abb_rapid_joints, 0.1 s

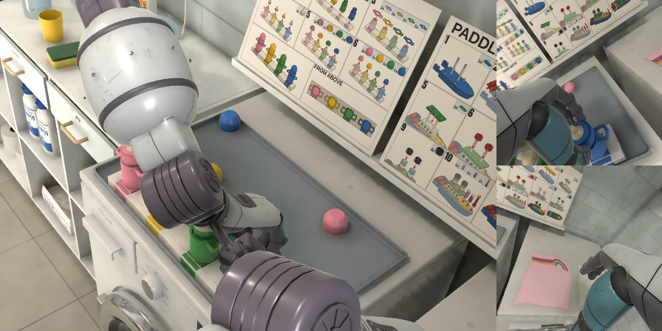R joints 104 65 -72 103 -113 72 -142, 769 -378 304, 1 0 -100, 100 0 1, 119, tips 21 -14 152, 30 130 154, 6 130 154. L joints 125 16 -121 99 -117 77 -61, 750 -22 117, 0 1 -100, -88 -48 -1, 41, tips 21 -28 153, 34 -89 154, 9 -89 154. Torso joints 491. Camera 531 -653 912, 23 71 -66, 96 -26 6
T_ROB_R: MoveAbsJ [104.4,65.1,-71.6,102.8,-112.7,72.3,-141.8], vmax, fine, tool0;
T_ROB_R: g_MoveTo 119.0;
T_ROB_R: Set_thumb [21.3,-13.6,151.9];
T_ROB_R: Set_index [29.9,129.6,153.6];
T_ROB_R: Set_middle [5.7,130.3,154.5];
T_ROB_L: MoveAbsJ [124.9,15.9,-120.6,98.9,-116.7,77.1,-61.2], vmax, fine, tool0;
T_ROB_L: g_MoveTo 40.6;
T_ROB_L: Set_thumb [21.1,-27.8,152.8];
T_ROB_L: Set_index [34.5,-88.8,154.2];
T_ROB_L: Set_middle [8.9,-88.8,153.8];
Set_torso [491.5];

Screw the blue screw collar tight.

T_ROB_R: MoveAbsJ [104.4,65.0,-71.6,102.6,-112.8,72.3,-141.9], vmax, fine, tool0;
T_ROB_R: Set_index [30.0,129.5,153.6];
T_ROB_R: Set_middle [5.7,130.2,154.5];
T_ROB_L: MoveAbsJ [126.0,22.4,-122.5,103.5,-125.2,59.1,-81.9], vmax, fine, tool0;
T_ROB_L: g_MoveTo 25.7;
T_ROB_L: Set_thumb [22.9,-52.0,146.9];
T_ROB_L: Set_index [32.7,-75.0,151.2];
T_ROB_L: Set_middle [8.6,-77.5,150.6];
